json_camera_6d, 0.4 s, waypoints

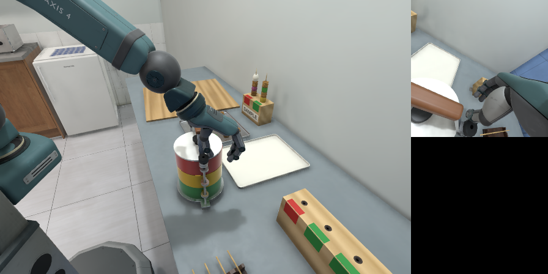R 36 43 519, 2 81 58, 100 3 -8, 32, tips 20 24 124, 24 71 125, 7 71 125. Base. Camera 1382, -2 -81 -58
{"arm": {"position": [0.036, 0.043, 0.519], "rotation": [0.084, -0.584, 0.808, 0.996, 0.029, -0.082], "gripper": 0.032, "thumb": [0.020, 0.024, 0.124], "index": [0.024, 0.071, 0.125], "middle": [0.007, 0.071, 0.125]}, "base": [0.000, 0.000, 0.000]}

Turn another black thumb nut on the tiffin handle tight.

{"arm": {"position": [0.025, 0.056, 0.503], "rotation": [0.115, -0.583, 0.804, 0.993, 0.047, -0.108], "gripper": 0.033, "thumb": [0.012, 0.022, 0.124], "index": [0.024, 0.071, 0.125], "middle": [0.007, 0.071, 0.125]}, "base": [0.000, 0.000, -0.001]}
